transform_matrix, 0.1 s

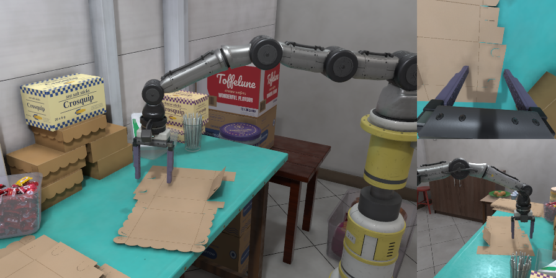R 640 -138 27, 4 -2 -100, 91 -42 5, 78. Camera 732 790 510, -24 -90 -37, -97 25 1
matrix: 0.416 0.908 0.045 0.640 0.909 -0.415 -0.018 -0.138 0.003 0.048 -0.999 0.027; gripper: 0.078

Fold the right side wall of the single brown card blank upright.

matrix: 0.416 0.908 0.049 0.642 0.910 -0.415 -0.019 -0.138 0.003 0.052 -0.999 0.025
